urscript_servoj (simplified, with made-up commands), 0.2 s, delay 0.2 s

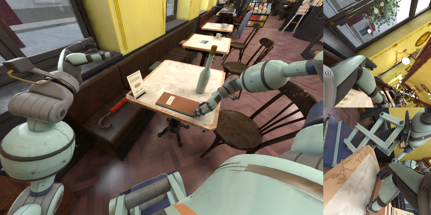R joints -61 116 16 85 -3 65 -3, 455 -391 14, 48 46 -75, -66 75 4, 84, tips 15 -2 124, 21 97 126, 4 96 125, -12 97 122. L joints 33 15 -25 136 7 -58 114, 526 29 374, 44 -89 14, -89 -45 -8, 96, tips 15 12 123, 21 -106 124, 4 -106 125, -13 -107 122. Torso joints 286. Camera 121 -27 488, 65 -24 -73, -34 -94 0
right: servoj([-1.0662, 2.0203, 0.2808, 1.4779, -0.0436, 1.1312, -0.0500])
right: rq_move(31)
right: set_thumb([0.015, -0.002, 0.124])
right: set_index([0.021, 0.097, 0.126])
right: set_middle([0.004, 0.096, 0.125])
right: set_ring([-0.012, 0.097, 0.122])
left: servoj([0.5758, 0.2603, -0.4383, 2.3691, 0.1282, -1.0208, 1.9906])
left: rq_move(0)
left: set_thumb([0.015, 0.012, 0.123])
left: set_index([0.021, -0.106, 0.124])
left: set_middle([0.004, -0.106, 0.125])
left: set_ring([-0.013, -0.107, 0.122])
set_torso([0.286])

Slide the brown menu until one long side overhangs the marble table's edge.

right: servoj([-1.0091, 2.0032, 0.2459, 1.4995, -0.0680, 1.1252, -0.0178])
right: rq_move(0)
right: set_thumb([0.017, -0.011, 0.124])
right: set_index([0.022, 0.102, 0.126])
right: set_middle([0.004, 0.105, 0.125])
right: set_ring([-0.012, 0.104, 0.122])
left: servoj([0.5758, 0.2601, -0.4384, 2.3709, 0.1278, -1.0223, 1.9906])
